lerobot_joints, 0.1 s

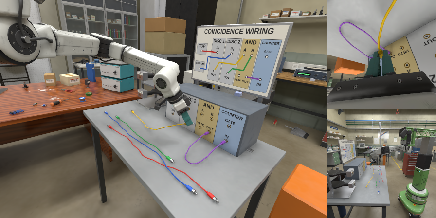R joints -23 88 104 100 -66 -50 -39, 806 -288 129, 35 -39 -85, 75 66 0, 11. Torso joints 504. Base. Camera 186 -531 457, 79 48 -39, 54 -84 5
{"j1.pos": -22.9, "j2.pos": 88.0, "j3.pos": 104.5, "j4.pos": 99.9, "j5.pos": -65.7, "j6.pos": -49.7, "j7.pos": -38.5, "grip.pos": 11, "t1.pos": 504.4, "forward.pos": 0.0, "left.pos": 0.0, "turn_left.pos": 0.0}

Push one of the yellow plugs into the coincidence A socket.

{"j1.pos": -20.6, "j2.pos": 89.0, "j3.pos": 103.0, "j4.pos": 99.5, "j5.pos": -62.3, "j6.pos": -54.9, "j7.pos": -50.5, "grip.pos": 0, "t1.pos": 505.6, "forward.pos": 0.1, "left.pos": 0.0, "turn_left.pos": 0.0}
